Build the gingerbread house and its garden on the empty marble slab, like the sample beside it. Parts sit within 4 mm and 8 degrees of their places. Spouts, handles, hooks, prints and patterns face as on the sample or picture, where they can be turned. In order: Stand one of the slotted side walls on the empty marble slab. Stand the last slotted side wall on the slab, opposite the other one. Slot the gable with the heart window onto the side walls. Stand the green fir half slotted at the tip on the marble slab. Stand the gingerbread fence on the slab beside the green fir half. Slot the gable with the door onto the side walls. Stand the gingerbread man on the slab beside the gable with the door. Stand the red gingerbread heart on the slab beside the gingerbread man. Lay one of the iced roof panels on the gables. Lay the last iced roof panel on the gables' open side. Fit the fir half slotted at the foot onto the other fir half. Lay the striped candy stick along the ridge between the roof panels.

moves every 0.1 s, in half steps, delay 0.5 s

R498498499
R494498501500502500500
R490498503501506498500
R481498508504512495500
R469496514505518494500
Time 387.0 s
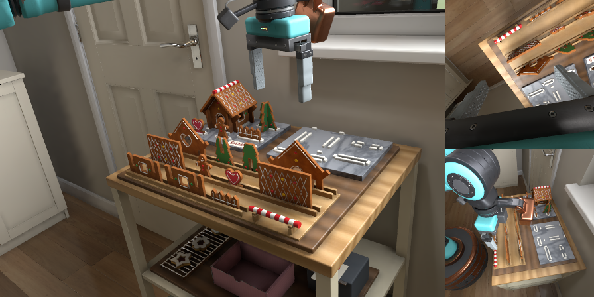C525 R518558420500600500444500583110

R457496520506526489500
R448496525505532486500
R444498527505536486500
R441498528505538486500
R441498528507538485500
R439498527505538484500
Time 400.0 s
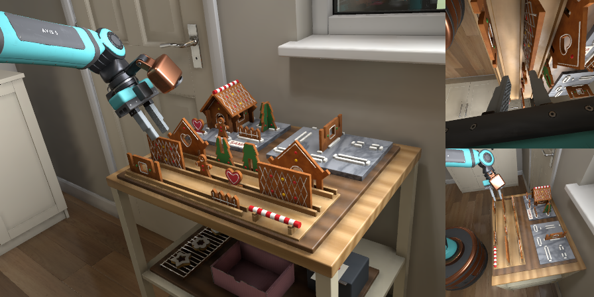C525 R448591468545586476549499587031

R494502498499502502500
hold
hold
hold
hold
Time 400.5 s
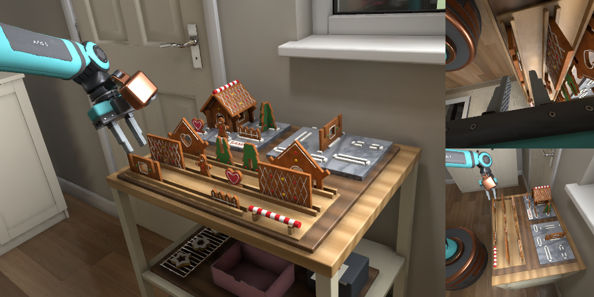C525 R434597467539587469563499578031

hold
R501496496
hold
hold
R500498497
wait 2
R500508497
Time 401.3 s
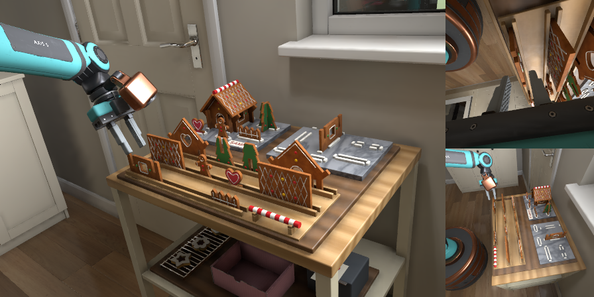C525 R434597467539586468563500577031

R500518497
R501532498
R501538498
R500534500
R500524497
hold
R500502497
hold
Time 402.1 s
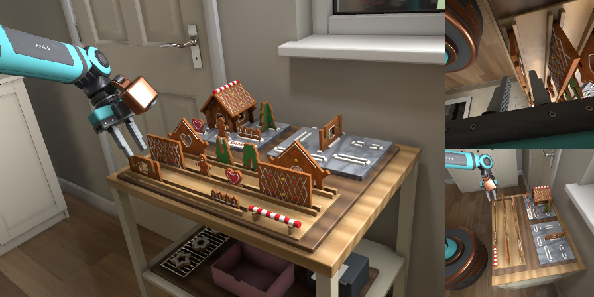C525 R434601467539586468563500577031

R498498499500500500475
hold
hold
hold
R500490497
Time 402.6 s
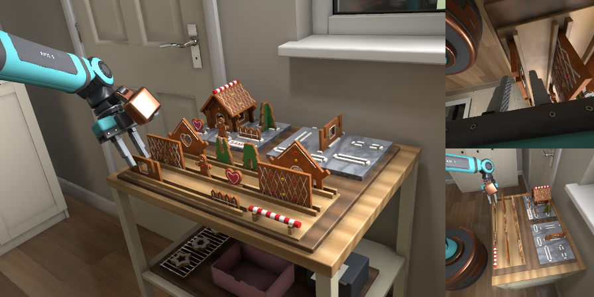C525 R434606467539586468563500577031

R500480497
R506464499502498501500
R517450501502494501500
R532432504501486498500
R547418508501480498500
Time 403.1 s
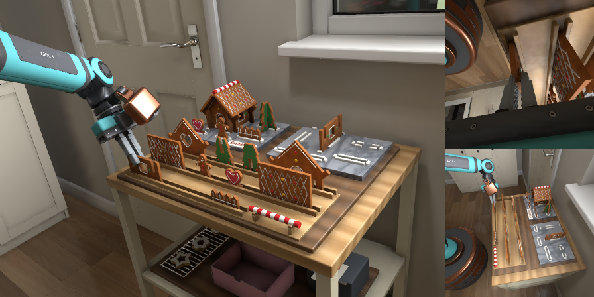C525 R434606467539586468563500577007

R559406512500474500500
R570400514500470500500
R576402516501466498500
R585412517501464498500
R591432519500460497500
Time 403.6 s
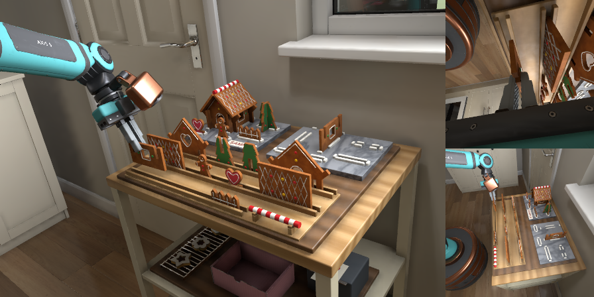C525 R438596468540587471559500581007

R597456521500458497500
R598476520501458498500
R600488521501458498500
R599496523501456498500
R599498523501456498500
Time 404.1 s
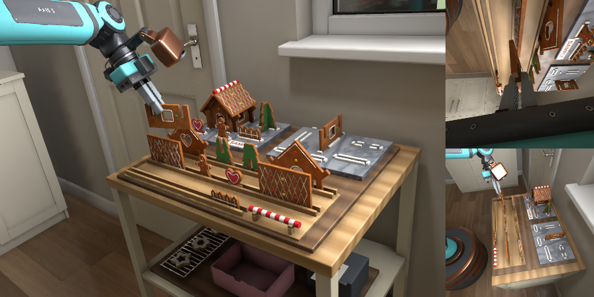C525 R456575472546587482536500593007

R597500521501456498500
R597500521501456498500
R596508523501456498500
R596518523501458498500
R594534522501458498500
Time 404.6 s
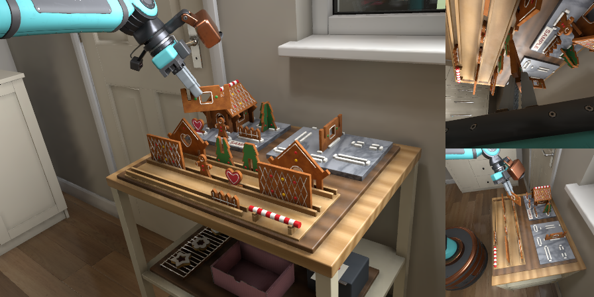C525 R479571477550587498502500600007

R594550522503458500500
R594562522503456500500
R594570522501456498500
R591572522501458498500
R588572520500460500500
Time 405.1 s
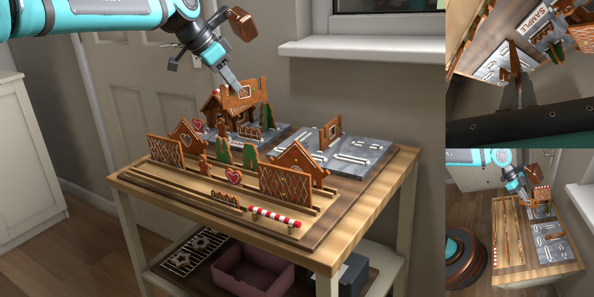C525 R501573483547587515468501595007

R579564515500464500500
R566554513500470500500
R547538511503478500500
R531524506503486500500
R516512502501492498500
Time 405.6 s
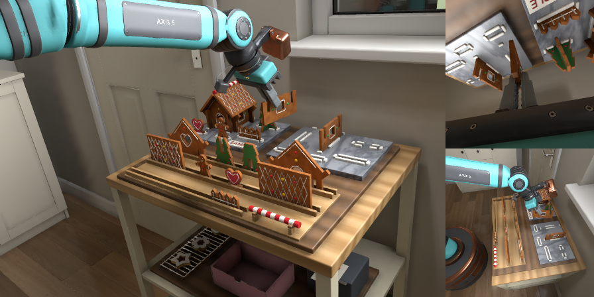C525 R523588488539587531438500578007

R507504500
R501498498500498500500
hold
hold
hold
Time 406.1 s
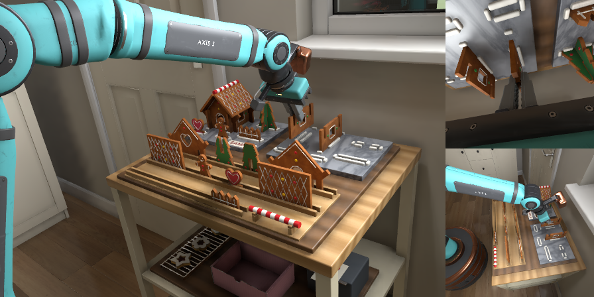C525 R536599491532586539423500564007

hold
R498498499
hold
R497498500
hold
R498496499
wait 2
R500504497
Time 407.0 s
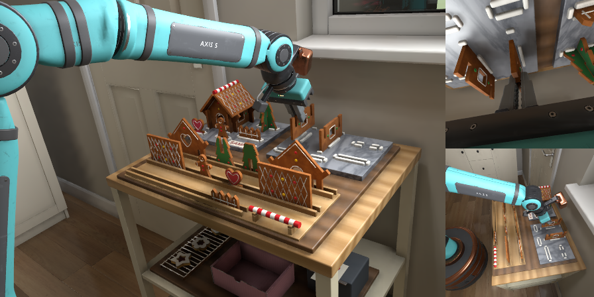C525 R537600491532587539423500563007

R500512497
R498516499
R498516499
R498512499
R500510497
hold
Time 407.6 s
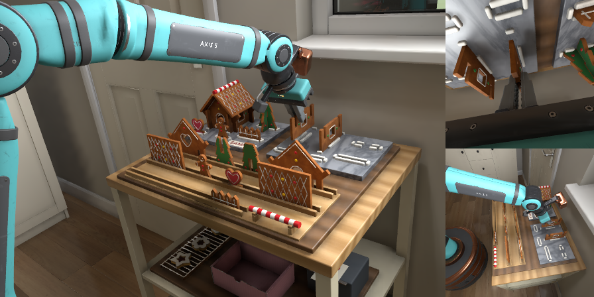C525 R536600491532587539423500563007

R498500499
R498498499
hold
hold
R498498499500500500525
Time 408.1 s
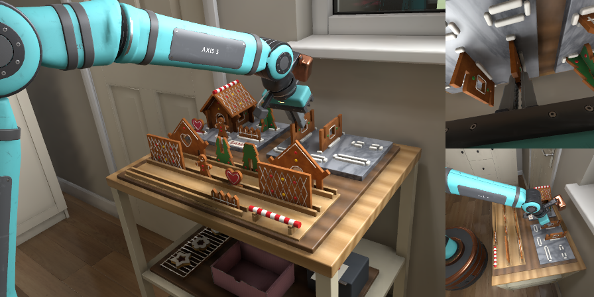C525 R536604491532587539423500563007

hold
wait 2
R500494497
R500484497
R498470499
R493448500500496500500
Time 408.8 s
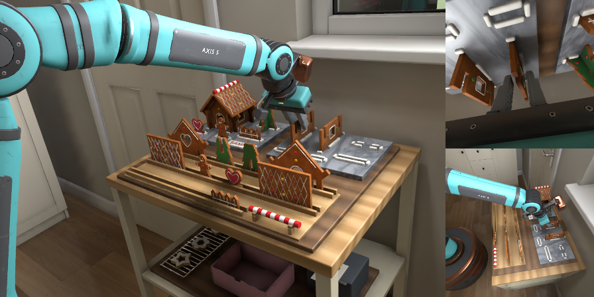C525 R536604491532587539423500563032

R483428499499492502500
R468412498496484502500
R454402498492474504500
R443396499491468506500
R436394499490464507500
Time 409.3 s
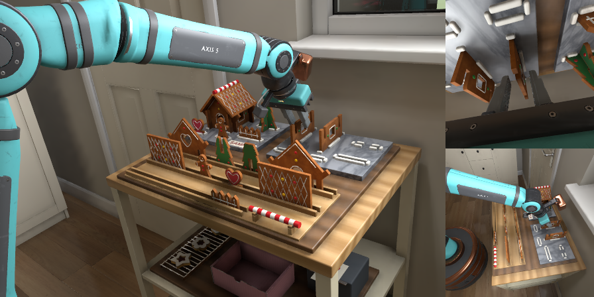C525 R536601491532587539422500563032

R431406498490462507500
R428428498488460506500
R428456498486458505500
R428476498486458505500
R430490496488458503500
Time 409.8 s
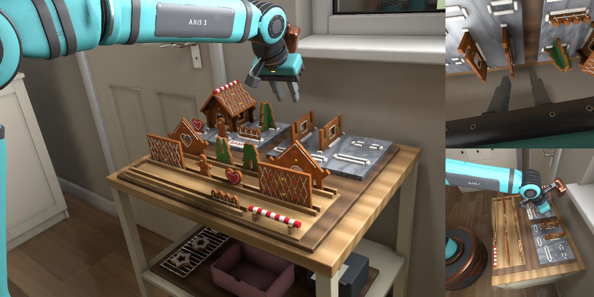C525 R529583491524589539414501551032

R430496496486458502500
R428498495486458502500
R430500496486460502500
R430500496486460499500
R431500495486458499500
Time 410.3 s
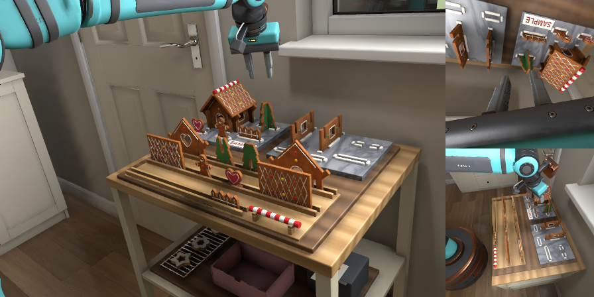C525 R513568491508593535402501521032

R431498495487458497500
R432500493487458497500
R432502493488460496500
R434506494486460495500
R434518494486460495500
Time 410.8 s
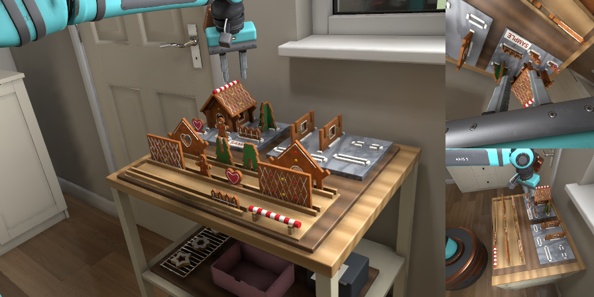C525 R496568491498597525401501488032

R435532496488460493500
R435548496489460494500
R438556495490460493500
R447558497492466494500
R455550496493472492500
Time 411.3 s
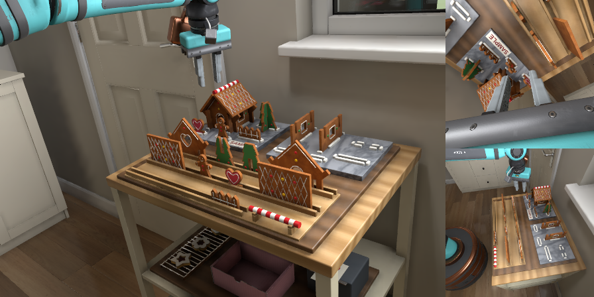C525 R481569490495599513410501455032

R470536497495480496500
R480522497497488498500
R491510498498494499500
hold
hold
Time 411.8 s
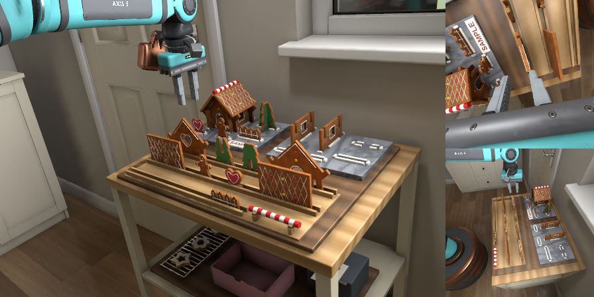C525 R466580490498600503429500429032

hold
hold
hold
R501496496
hold
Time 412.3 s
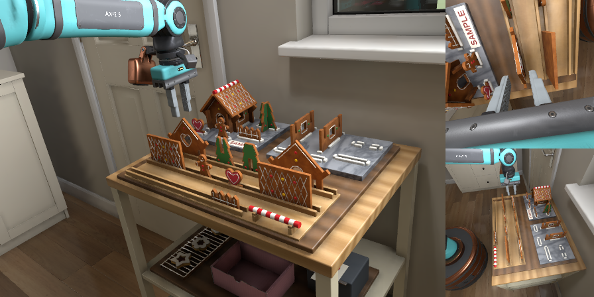C525 R462586490500600500437500423032

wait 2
R500508497
R500520497
R500540497
R500554497
R500564497502500501500
R500568497
